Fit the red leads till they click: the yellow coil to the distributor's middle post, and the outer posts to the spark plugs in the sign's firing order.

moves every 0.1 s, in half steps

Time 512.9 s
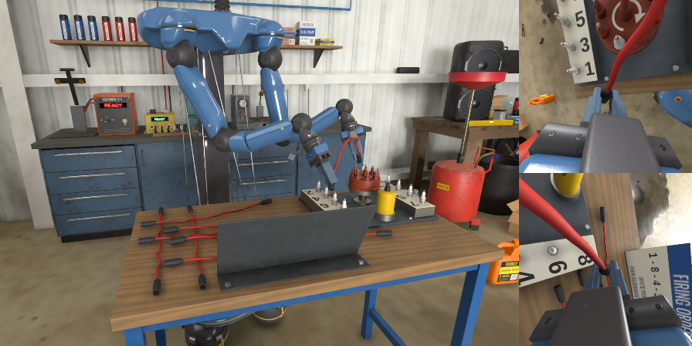C517 R562592501543580458519447417018e464566556 L609593583528592473406532509018e526576629

B517513496
B512509497
B507505498
R495496503
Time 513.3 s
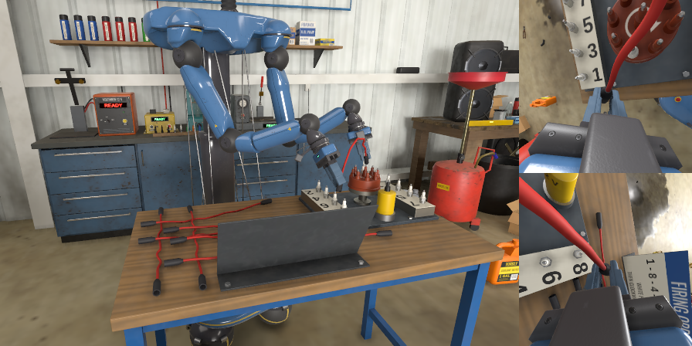C517 R567592498542580458518447417018e470566553 L614593580528592473406532510018e533576626

hold
hold
hold
hold
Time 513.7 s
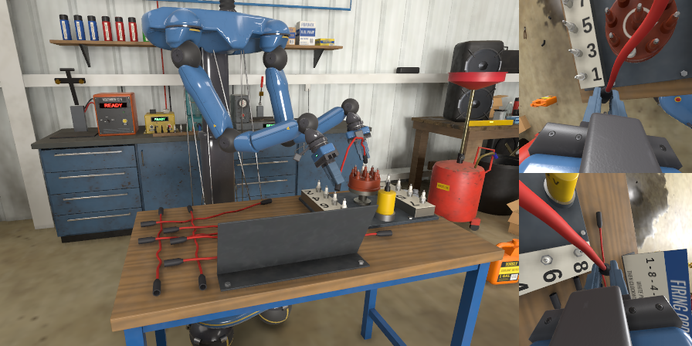C517 R566592498543580458518447417018e470566554 L613592581528592473406532510018e533576626

hold
R524486525510500494500 L521496491488498505500
R549470555522498487500 L540490482476496512500
R569458575529496483500 L556486478469494516500
